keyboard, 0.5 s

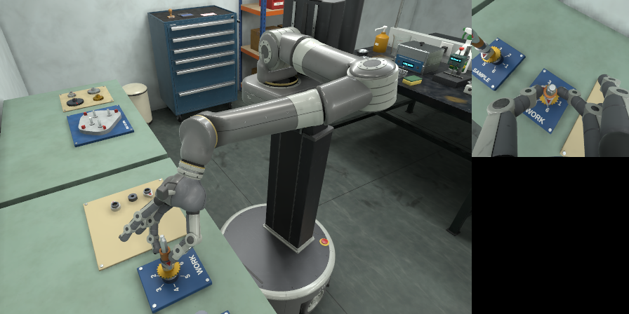R -166 589 474, -31 79 -53, -88 -2 48, 25, tips 0 -26 176, 30 97 176, 0 22 178, -30 107 171. Base. Camera 1551, -1 58 82, 100 1 0

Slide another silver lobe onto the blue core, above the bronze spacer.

> z16 thumb 0 -5 0 index 0 26 -17 middle 0 7 0 ring 0 13 -11
